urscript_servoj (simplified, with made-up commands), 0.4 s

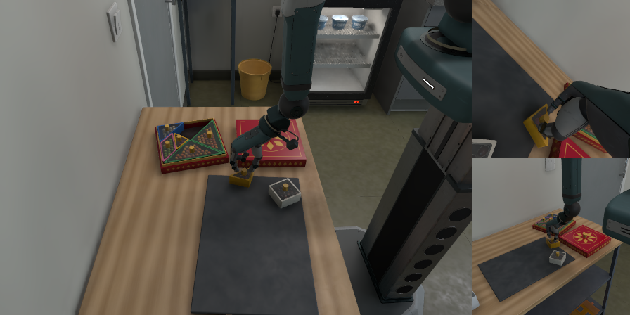R joints 1 67 117 -42 1, 521 9 900, 3 1 -100, 100 -3 3, 14, tips 15 26 125, 15 68 126, 7 44 74. Torso joints 880. Base. Camera 604 692 1564, -6 -74 -67, -100 7 2
servoj([0.0150, 1.1728, 2.0344, -0.7370, 0.0153])
rq_move(217)
set_thumb([0.015, 0.026, 0.125])
set_index([0.015, 0.068, 0.126])
set_middle([0.007, 0.044, 0.074])
set_torso([0.880])
set_base([0.000, 0.000, 0.0000])

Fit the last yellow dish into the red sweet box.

servoj([0.0373, 1.1909, 2.0471, -0.7868, 0.2940])
rq_move(216)
set_thumb([0.016, 0.026, 0.125])
